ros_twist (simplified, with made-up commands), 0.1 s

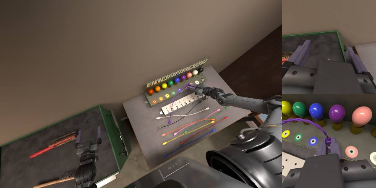R 383 -564 116, 77 36 -53, 42 -91 0, 13. L 351 246 265, 91 -12 -40, -21 -96 -18, 94. Base. Head -25 68. Camera 211 -24 904, 33 -16 -93, -42 -91 0

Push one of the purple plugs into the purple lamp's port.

right_twist: {linear: {x: 0.000, y: 0.000, z: 0.000}, angular: {x: 0.00, y: 0.00, z: 0.00}}
right_gripper: {position: 0.000}
left_twist: {linear: {x: 0.000, y: 0.000, z: 0.000}, angular: {x: 0.00, y: 0.00, z: 0.00}}
left_gripper: {position: 0.094}
cmd_vel: {linear: {x: 0.000, y: 0.000}, angular: {z: 0.00}}
head: {pan: 0.00, tilt: 0.00}
